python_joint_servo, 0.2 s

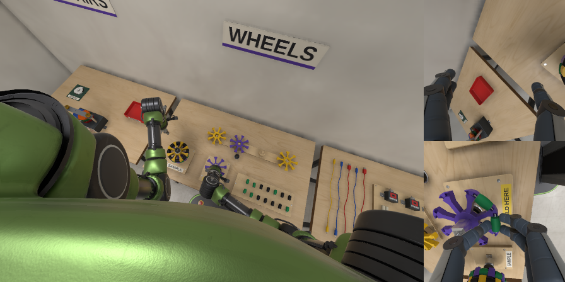R joints -69 -10 89 -47 -67 -87, 285 70 97, 12 10 -99, -99 12 -10, 11, tips 0 -13 145, 12 16 147, -12 15 147. L joints 24 0 101 0 -106 0, 488 404 217, 51 23 -83, -75 -34 -56, 126, tips 0 75 145, 12 -74 147, -12 -74 147. Torso joints 831. Base. Camera 89 17 1033, 39 11 -91, 27 -96 0
right.servo_j([-1.198, -0.181, 1.545, -0.828, -1.163, -1.517])
right.gripper.move(0.011)
right.move_thumb(0.000, -0.013, 0.145)
right.move_index(0.012, 0.016, 0.147)
right.move_middle(-0.012, 0.015, 0.147)
left.servo_j([0.422, -0.005, 1.755, 0.000, -1.851, 0.003])
left.gripper.move(0.126)
left.move_thumb(0.000, 0.075, 0.145)
left.move_index(0.012, -0.074, 0.147)
left.move_middle(-0.012, -0.074, 0.147)
torso.move(0.831)
base.move(0.000, 0.000, 0.000)

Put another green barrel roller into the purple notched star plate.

right.servo_j([-1.219, -0.120, 1.477, -0.833, -1.244, -1.570])
right.gripper.move(0.000)
right.move_thumb(0.000, -0.005, 0.142)
right.move_index(0.012, 0.009, 0.145)
right.move_middle(-0.012, 0.008, 0.144)
left.servo_j([0.422, -0.005, 1.756, 0.000, -1.852, 0.002])
